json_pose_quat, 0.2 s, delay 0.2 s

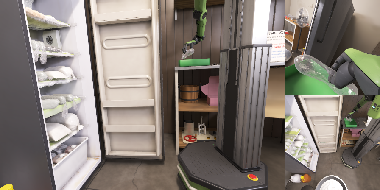R -32 -586 990, 27 24 -93, 96 -1 28, 1, tips 16 45 122, 20 59 124, 4 62 125, -12 65 121. Base. Camera 585 840 882, -11 -98 -19, -99 12 -5
{"arm": {"position": [-0.032, -0.586, 0.990], "rotation": [0.014, 0.688, 0.702, 0.184], "gripper": 0.001, "thumb": [0.016, 0.045, 0.122], "index": [0.020, 0.059, 0.124], "middle": [0.004, 0.062, 0.125], "ring": [-0.012, 0.065, 0.121]}, "base": [0.000, 0.000, 0.000]}

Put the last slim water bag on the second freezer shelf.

{"arm": {"position": [-0.050, -0.576, 1.034], "rotation": [0.027, 0.644, 0.735, 0.211], "gripper": 0.000, "thumb": [0.017, 0.057, 0.117], "index": [0.020, 0.053, 0.122], "middle": [0.004, 0.057, 0.122], "ring": [-0.012, 0.064, 0.121]}, "base": [0.000, 0.000, 0.001]}
